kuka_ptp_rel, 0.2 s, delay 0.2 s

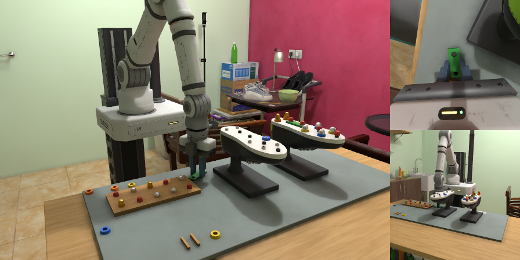R joints -5 40 123 0 17 71, 486 36 24, -1 0 -100, 91 41 -1, 23. Torso joints 541. Base. Camera 1236 -422 445, -82 49 -30, 52 85 -2

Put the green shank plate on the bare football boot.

PTP_REL {A1 0.01, A2 -3.72, A3 0.18, A4 0.34, A5 3.74, A6 -4.48}
GRIP(0.0)
